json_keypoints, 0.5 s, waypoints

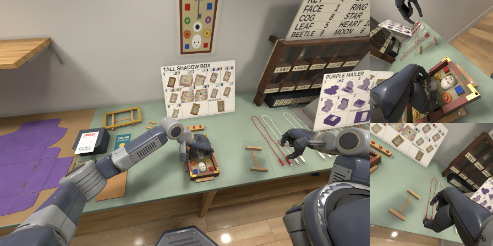R 341 -450 142, 0 0 -100, 98 -19 0, 24, tips 15 19 124, 15 74 125, 7 43 74, -10 40 66, -21 39 59. L 426 -140 37, 0 -2 -100, 0 100 -2, 14, tips 18 -27 106, 18 -66 108, 6 -45 64, -10 -42 58, -22 -41 52. Base. Camera 111 -15 619, 67 -11 -74, -17 -99 0
{"right": {"points": [340.2, -449.7, 262.3, 319.0, -445.3, 142.2, 362.2, -453.8, 142.3], "thumb": [15.3, 19.4, 124.4], "index": [15.1, 73.8, 125.2], "middle": [6.6, 43.1, 73.7], "ring": [-9.6, 40.0, 66.0], "little": [-21.3, 38.8, 59.2]}, "left": {"points": [425.6, -137.4, 156.9, 425.5, -122.9, 36.6, 425.6, -156.5, 37.2], "thumb": [17.6, -26.8, 106.4], "index": [17.6, -66.0, 108.2], "middle": [6.4, -44.8, 64.1], "ring": [-9.6, -41.7, 57.5], "little": [-21.8, -41.3, 51.9]}, "base": [0.0, 0.0, 0.000]}

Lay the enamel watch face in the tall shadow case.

{"right": {"points": [339.9, -449.8, 262.1, 318.6, -445.4, 142.0, 361.9, -454.0, 142.1], "thumb": [15.2, 19.7, 124.3], "index": [15.1, 73.1, 125.3], "middle": [6.6, 43.1, 73.9], "ring": [-9.6, 40.0, 66.2], "little": [-21.1, 38.9, 59.3]}, "left": {"points": [425.8, -137.0, 152.9, 425.5, -129.7, 32.7, 425.6, -149.7, 33.1], "thumb": [18.0, -29.0, 105.1], "index": [18.3, -61.3, 106.6], "middle": [6.4, -44.9, 64.1], "ring": [-9.7, -41.8, 57.4], "little": [-21.3, -40.5, 52.5]}}
